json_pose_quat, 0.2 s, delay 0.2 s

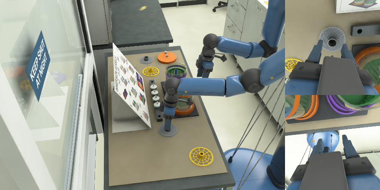R 403 -200 113, 11 -1 -99, 8 -100 2, 54. L 628 45 59, 8 -2 -100, -26 -97 0, 55. Base. Camera 796 976 1026, -5 -77 -64, -99 10 -5
{"right": {"position": [0.403, -0.200, 0.113], "rotation": [0.006, 0.998, 0.039, 0.056], "gripper": 0.054}, "left": {"position": [0.628, 0.045, 0.059], "rotation": [0.005, 0.991, -0.129, 0.040], "gripper": 0.055}, "base": [0.000, 0.000, 0.000]}

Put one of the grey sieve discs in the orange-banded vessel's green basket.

{"right": {"rotation": [0.006, 0.998, 0.038, 0.056]}, "left": {"position": [0.628, 0.045, 0.038]}}
